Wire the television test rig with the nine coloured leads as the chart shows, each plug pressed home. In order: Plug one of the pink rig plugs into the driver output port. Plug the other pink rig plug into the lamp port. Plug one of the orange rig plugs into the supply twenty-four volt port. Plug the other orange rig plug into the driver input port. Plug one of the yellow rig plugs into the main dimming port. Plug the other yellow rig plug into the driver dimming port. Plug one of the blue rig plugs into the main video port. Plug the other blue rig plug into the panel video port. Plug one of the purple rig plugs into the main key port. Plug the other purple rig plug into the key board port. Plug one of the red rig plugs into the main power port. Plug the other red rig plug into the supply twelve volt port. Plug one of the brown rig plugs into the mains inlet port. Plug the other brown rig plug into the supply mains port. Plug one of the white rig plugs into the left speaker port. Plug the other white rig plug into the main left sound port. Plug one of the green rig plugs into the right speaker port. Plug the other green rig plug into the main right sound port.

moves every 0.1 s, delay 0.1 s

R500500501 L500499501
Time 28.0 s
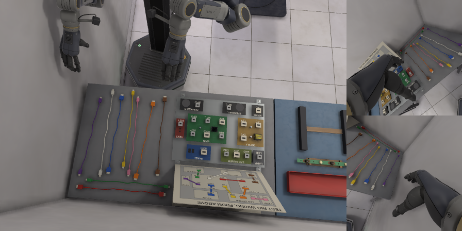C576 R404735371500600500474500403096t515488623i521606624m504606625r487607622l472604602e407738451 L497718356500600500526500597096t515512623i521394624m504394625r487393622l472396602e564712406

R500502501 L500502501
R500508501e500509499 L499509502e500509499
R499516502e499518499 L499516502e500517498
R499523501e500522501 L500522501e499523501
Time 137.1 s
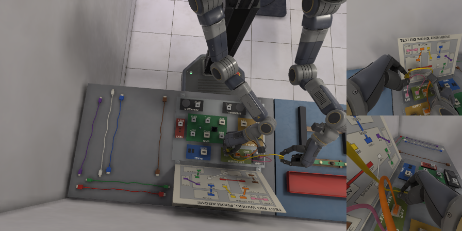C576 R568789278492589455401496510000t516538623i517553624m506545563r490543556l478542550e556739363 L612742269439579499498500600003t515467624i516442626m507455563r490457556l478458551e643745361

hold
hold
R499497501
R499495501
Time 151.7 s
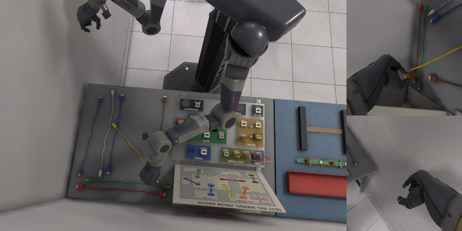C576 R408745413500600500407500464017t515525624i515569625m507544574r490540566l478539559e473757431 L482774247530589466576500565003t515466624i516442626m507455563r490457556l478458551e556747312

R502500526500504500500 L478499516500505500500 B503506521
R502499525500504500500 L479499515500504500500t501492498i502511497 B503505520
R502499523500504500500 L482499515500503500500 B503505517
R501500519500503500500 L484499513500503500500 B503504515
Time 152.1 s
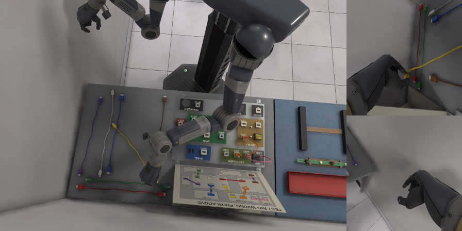C576 R408745412500600500407500464017t515525624i515569625m507544574r490540566l478539559e473758425 L482774247529589466576500565003t515466624i516442626m507455563r490457556l478458551e558746310

R501500515501502500500 L487499510 B502503512
R500499512 L491499507500501500500 B501502509
R500499508500501500500 L495499505500501500500 B501502505
hold
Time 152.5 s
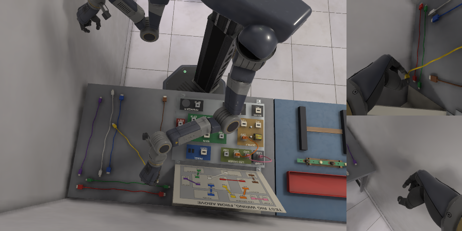C576 R408745412500600501407500464017t515525624i515569625m507544574r490540566l478539559e472758421 L482774246530589466575500566003t515467624i516443626m507455563r490457556l478458551e558745308

hold
hold
L498498503502500502500
L494497506505499505500
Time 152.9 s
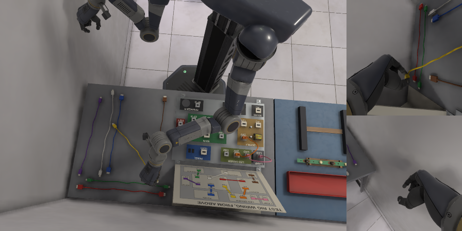C576 R408745412500600500407500464017t515525624i515569625m507544574r490540566l478539559e472758421 L482774247529590467576500566003t515467624i516443626m507455563r490457556l478458551e558745308

L489497510508499508500
R501500499 L486496514511499510500
R503502492501499501500 L485495515513498511500
R505506483503498502500 L484496515514498512500
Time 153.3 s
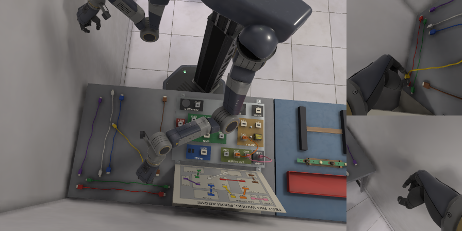C576 R408746411500600501407500464017t515525624i515569625m507544574r490540566l478539559e472758421 L476773252518596480574500567003t515467624i516443626m507455563r490457556l478458551e557745308

R507510469505497503500 L484497515513498512500
R509514457507496504500 L485496514512498511500
R511516452508495505500 L489497511510499509500
R511517451507495505500 L493498507506500506500
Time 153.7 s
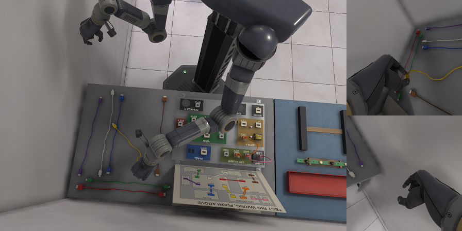C576 R411751396494599510409499459017t515525624i515569625m507544574r490540566l478539559e480759421 L468772259501600499572500569003t515467624i516443626m507455563r490457556l478458551e554745309

R511517451507495505500 L497499504503500503500
R511517451508495505500
R511517451508495505500
R511517451507495505500
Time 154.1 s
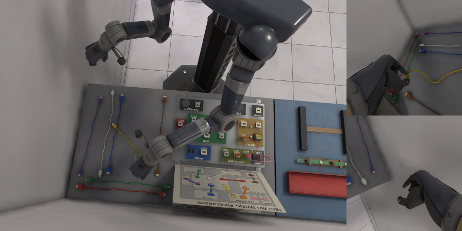C576 R416759375486597521412497452017t515525624i515569625m507544574r490540566l478539559e484760421 L466772260497600503572500569003t515467624i516443626m507455563r490457556l478458551e554745309

R511517451507495505500
R511517452507495504500 Lt502491497i501509496
R510517452507495504500
R510517451507495505500
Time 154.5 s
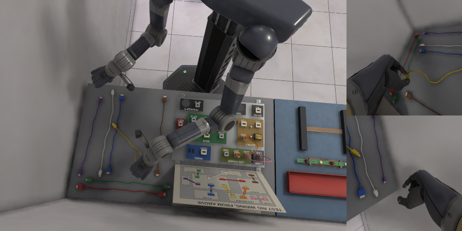C576 R420766353477592531416497445017t515525624i515569625m507544574r490540566l478539559e480759415 L467772260497600503572500569003t516467624i516443626m507455563r490457556l478458551e554745309

R511517451507495505500
R511517452507495505500
R511517452507495505500
R510518452507495504500
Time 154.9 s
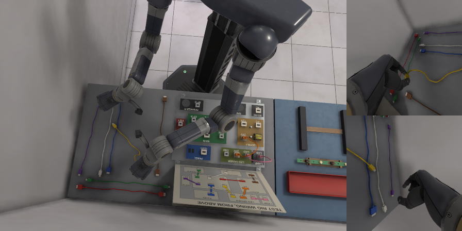C576 R425774331467586540421498439017t515525624i515569625m507544574r490540566l478539559e474755403 L467772260497600503572500569003t516467624i516443625m507455563r490457556l478458551e554746309

R510519454507495504500
R509520459506495504500
R507524471504497503500
R504527485502498501500
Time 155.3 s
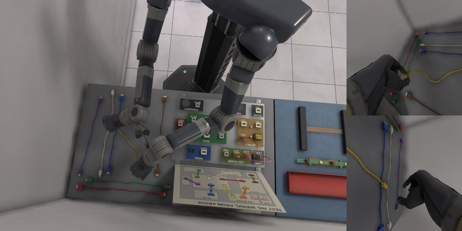C576 R429783312459578546425500434017t515525624i515569625m507544574r490540566l478539559e472746386 L467772260497600503572500569003t516467624i516443625m507455563r490457556l478458551e554746309

R501523495
R500516500
R500508502
hold
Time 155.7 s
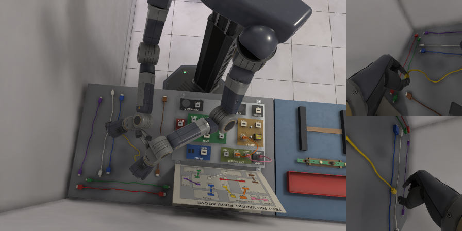C576 R429792309458578547426500433017t515525624i515569625m507544574r490540566l478539559e474743381 L467772260497600503572500569003t516467624i516443625m507455563r490457556l478458551e554746309

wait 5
R500499502 L500499502
hold
hold
hold
R501508502500501500500t500504500i500495500 Lt500492498i501508498
